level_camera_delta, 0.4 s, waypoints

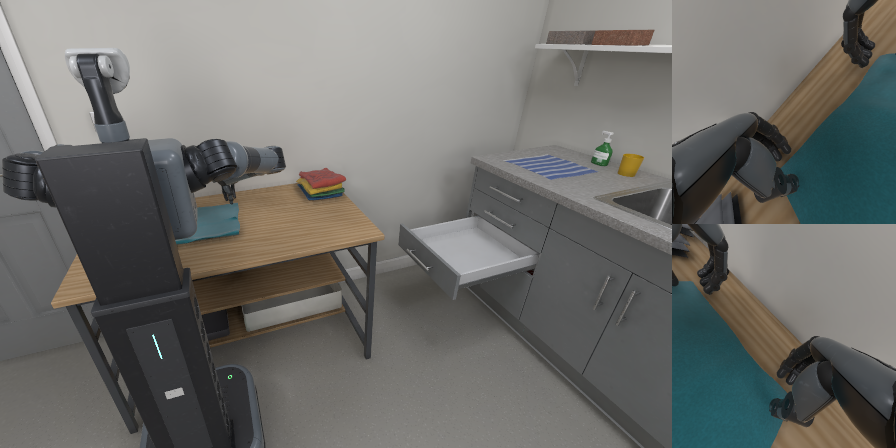R -526 699 1532, 1 100 0, -51 0 86, 31, tips 16 23 123, 26 70 125, 6 71 125, -15 71 121. L -750 705 1473, 1 100 1, 2 1 -100, 31, tips 17 -23 123, 26 -71 125, 6 -70 125, -15 -71 121. Base. Camera 1515, -1 48 88, 100 1 0

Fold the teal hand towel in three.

R500520501501500500499t500500500i500500500m500500500r500500500 L499517501501500500501t500500500i500500500m500500500r500500500 B500500500
